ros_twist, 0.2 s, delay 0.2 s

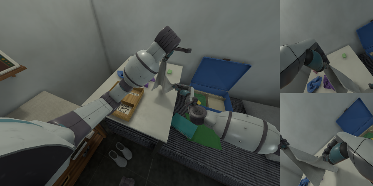R 729 -34 202, 47 86 -19, 88 -48 2, 0, tips 22 49 154, 31 65 156, 6 63 153. L 788 86 370, 33 5 -94, -93 -13 -34, 0, tips 15 -49 153, 27 -61 154, 4 -64 155. Base. Head 22 49. Camera 173 30 689, 61 25 -75, 37 -93 0

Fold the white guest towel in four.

right_twist: {linear: {x: -0.002, y: -0.039, z: 0.043}, angular: {x: -0.18, y: 0.04, z: 0.63}}
right_gripper: {position: 0.000}
right_thumb: {thumb_x: 0.000, thumb_y: 0.000, thumb_z: 0.000}
right_index: {index_x: 0.000, index_y: 0.000, index_z: 0.000}
right_middle: {middle_x: 0.000, middle_y: 0.000, middle_z: 0.000}
left_twist: {linear: {x: -0.039, y: 0.034, z: -0.026}, angular: {x: -0.03, y: 0.07, z: -0.31}}
left_gripper: {position: 0.000}
left_thumb: {thumb_x: 0.000, thumb_y: 0.000, thumb_z: 0.000}
left_index: {index_x: 0.000, index_y: 0.000, index_z: 0.000}
left_middle: {middle_x: 0.000, middle_y: 0.000, middle_z: 0.000}
cmd_vel: {linear: {x: 0.000, y: 0.000}, angular: {z: 0.00}}
head: {pan: 0.00, tilt: 0.00}
